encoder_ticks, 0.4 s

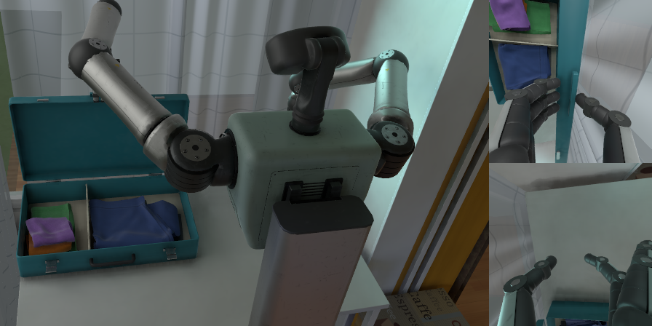R joints 105 31 -127 96 -67 1 -28, 565 -259 279, 8 -18 -98, -100 -1 -8, 43, tips 0 -31 145, 23 100 131, 0 30 147, -23 101 130. L joints 113 38 -117 60 -75 18 -67, 708 391 466, 24 -1 -97, 97 1 24, 23, tips 0 17 141, 23 -24 145, 0 -24 145, -23 -24 145. Torso joints 920. Base. Camera -787 445 1320, 75 -29 -59, -26 -96 13
3244,2406,607,3143,1283,2054,1733,43,0,-31,145,23,100,131,0,30,147,-23,101,130,3339,2480,715,2727,1196,2248,1283,23,0,17,141,23,-24,145,0,-24,145,-23,-24,145,920,0,0,2048

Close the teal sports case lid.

3244,2406,607,3142,1283,2054,1733,44,0,-32,145,23,103,129,0,30,147,-23,102,130,3341,2489,718,2743,1194,2243,1288,32,0,26,145,23,-24,147,0,-24,147,-23,-24,147,920,0,0,2048
